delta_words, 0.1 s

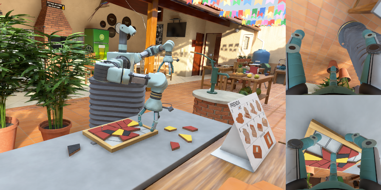R 56 393 969, -15 99 -6, -62 -14 -77, 66, tips 0 -41 147, 35 21 147, -36 21 147. L 232 201 1817, 0 100 0, 19 0 -98, 142, tips 0 82 147, 71 -41 147, -71 -41 147. Base. Camera 454, 1 23 97, 100 -6 0

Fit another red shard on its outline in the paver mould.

R right 71 away 35 tipnear 1 cw 12 tipright 3 open 1t500500500i500500500m500500500 L right 0 tipaway 0
